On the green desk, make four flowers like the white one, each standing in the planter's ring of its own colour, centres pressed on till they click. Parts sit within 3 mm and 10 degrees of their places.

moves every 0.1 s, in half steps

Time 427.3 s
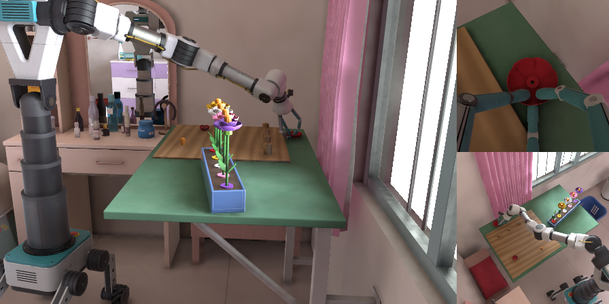C517 R569614704533584543544527414010t500489699i510505699m489506700e455525673

Rt500504500i496498500m500500499
Rt500504500i496498500
Rt500504500i496498500
Rt500504500i495498500
Rt500504500i495498500
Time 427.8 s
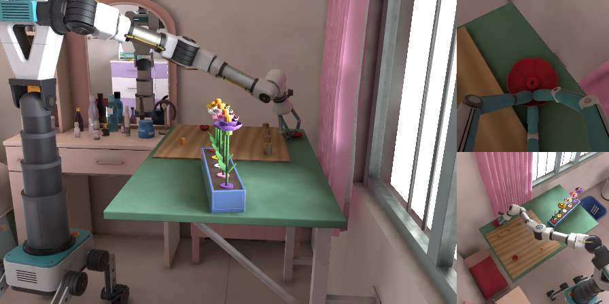C517 R569614704533584543544527414005t500494700i506503700m488507700e455525673

Rt500503499i495498498m505497498
Rt500506497i490495495m510494496
Rt500507497m511493496
Rt500508497i489494495m511494496
hold
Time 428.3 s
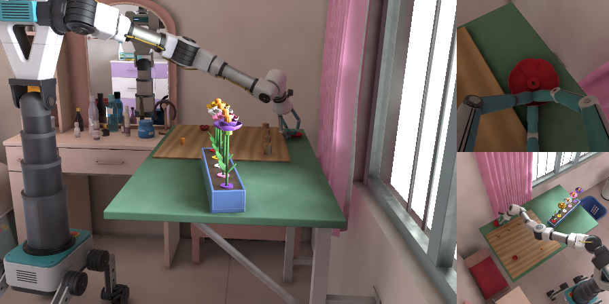C517 R569614704533584543544527414002t500495699i505502699m490506699e455525673

R494498496
R494500498
hold
hold
hold
hold
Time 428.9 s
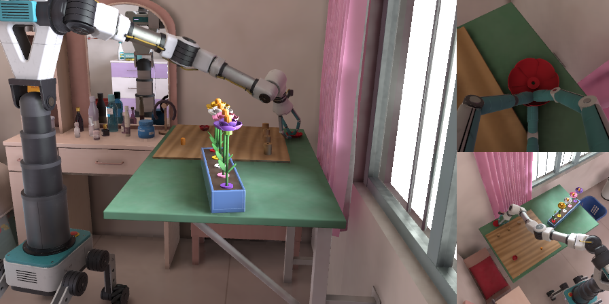C517 R569614704533584543544527414001t500496699i505502699m490506699e455525673

R492480499t500506498i490496496m509495497
R490458497500502502500i491496496m508495497
R479432488499512508500t500505498i492496497m508496498
R462412475497526514500m507496498
R439400456492544525500t500504499i494497498m506497499
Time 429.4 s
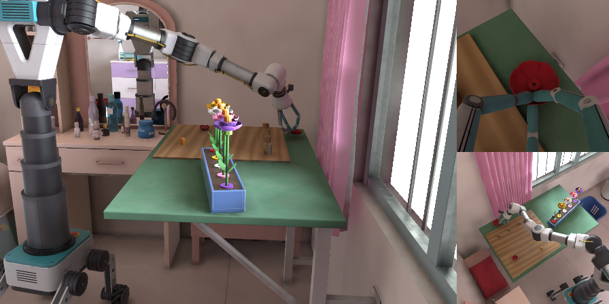C517 R567607703532585541540528412001t500496699i505502699m490505699e453520680

R420396444490562531500t500503499m505498499
R407398433487574535500t500504499m505497498
R400404425485582535500i493496497m506497497
R398410421482588531500
R396416421482590529500m506497498
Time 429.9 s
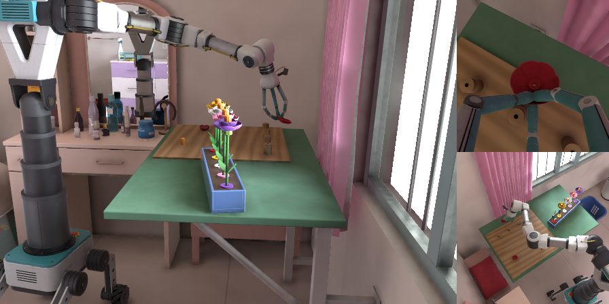C517 R551590690528594521491524403001t500495699i505503699m490505699e441504700

R396420419480592524500
R396424419479594520500
R396426419477594514500
R396430419477594508500
R396432419474594504500
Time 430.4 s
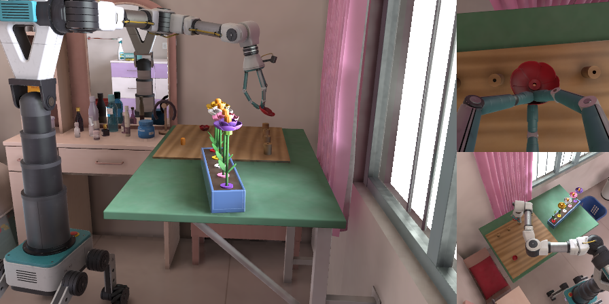C517 R531576673521598494435509425001t500495699i505503699m490505699e428497712

R396434417472594498500
R395438415471594494500
R395440415469592488500
R395442413469590482500
R395444413466588478500
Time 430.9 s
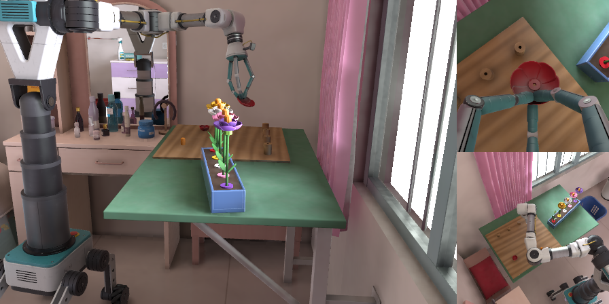C517 R511564655513593466403504475001t500495699i505503699m490505699e416499719

R397446411466586472500
R399450411466582470500
R409458414468574468500
R422466422472562470500
R441478434476546478500
